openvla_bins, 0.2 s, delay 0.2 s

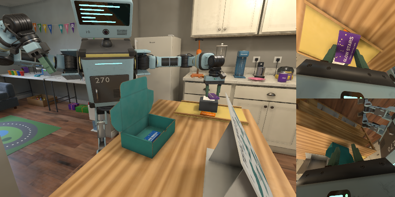R -436 -127 691, 40 83 38, -31 -27 91, 36. L 403 -23 964, 2 95 30, -100 -1 9, 54. Base. Camera 1274, -1 -95 -30

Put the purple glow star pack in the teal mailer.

128 128 128 128 128 128 83 87 136 110 129 143 133 114 128 128 128
